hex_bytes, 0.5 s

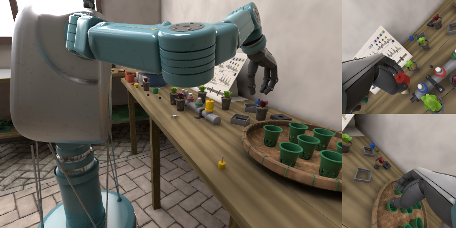R 280 145 628, 0 100 0, 93 0 36, 30, tips 15 24 125, 24 69 125, 6 69 125. L 74 153 1057, -1 100 1, -96 0 -29, 26, tips 15 -27 124, 24 -68 125, 6 -68 125. Base. Camera 1078, 0 34 94, 100 -1 0

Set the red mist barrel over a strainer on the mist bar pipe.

800800800800800800B0E800800800800800800800800800CAB8378BC8048079CDE1F800800800800800800800800800800800800
